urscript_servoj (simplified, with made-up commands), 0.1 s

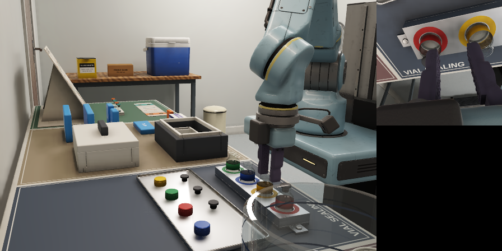R joints -44 40 -1 102 -11 45 31, 436 357 81, 0 -1 -100, 0 -100 1, 28. Torso joints 503. Camera 778 871 308, -33 -91 -23, -94 34 1
servoj([-0.7718, 0.6915, -0.0161, 1.7776, -0.1964, 0.7897, 0.5477])
rq_move(155)
set_torso([0.503])

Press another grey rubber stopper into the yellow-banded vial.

servoj([-0.6908, 0.7441, -0.0120, 1.7208, -0.2032, 0.7939, 0.4740])
